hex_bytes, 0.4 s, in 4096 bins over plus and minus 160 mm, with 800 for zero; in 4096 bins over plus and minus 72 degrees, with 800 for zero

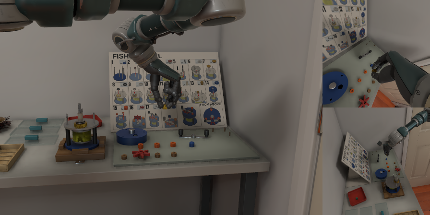R 11 218 871, 0 100 1, 94 0 34, 5, tips 15 36 124, 23 57 125, 6 56 125, -10 43 58, -22 41 52. Base. Camera 361, 0 26 97, 100 -1 0

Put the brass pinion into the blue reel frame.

8DF38A64A7FF805AE6FFF800800800800800800800800800800800800800800800800800800
